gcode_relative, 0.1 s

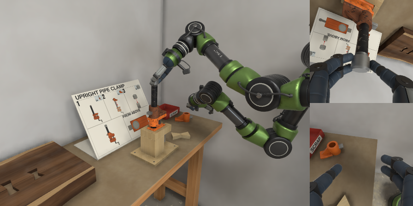R 462 -455 145, -28 -72 -63, -95 31 7, 74, tips 0 -46 145, 12 45 147, -12 45 147. L 689 -243 342, 59 -17 -79, 26 97 -2, 27, tips 0 22 144, 12 -23 146, -12 -22 146. Base. Camera 611 558 528, 9 -94 -33, -100 -10 1

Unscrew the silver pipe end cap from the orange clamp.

T1 G91 G1 X0.0 Y0.0 Z0.0 A0.0 B0.0 C0.0 S74.4
T2 G91 G1 X0.1 Y-0.3 Z0.0 A0.0 B0.0 C0.3 S12.0
